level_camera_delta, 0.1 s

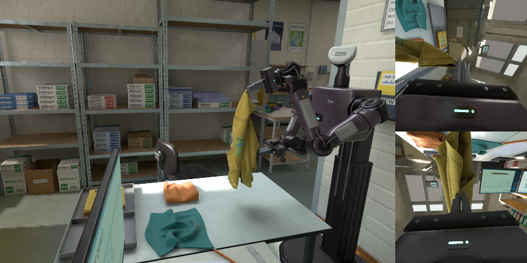R 314 404 1192, -91 18 -37, 39 12 -91, 3. L 241 80 1152, -91 38 -15, -37 -93 -6, 0. Base. Camera 662, 0 24 97, 100 -2 0

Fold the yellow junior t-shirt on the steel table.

R496493525509499501501 L494501496500500500501 B500500500
